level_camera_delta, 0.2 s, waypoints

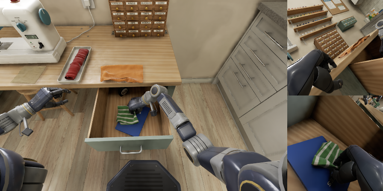R -54 706 359, -9 100 0, -100 -9 -3, 0, tips 15 38 123, 16 54 124, 7 45 63, -10 42 57, -22 41 52. L -378 516 352, 48 67 57, -43 74 -51, 22, tips 15 -21 124, 15 -73 125, 7 -44 74, -10 -40 66, -21 -39 59. Base. Head 0 55. Camera 744, 0 82 57, 100 0 0

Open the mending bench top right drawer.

R502501500500500498506t500493501i499509501m499499508r500498507l501498506 L500500500500500500501t500499500i500500500m500500499r500500500l499500499
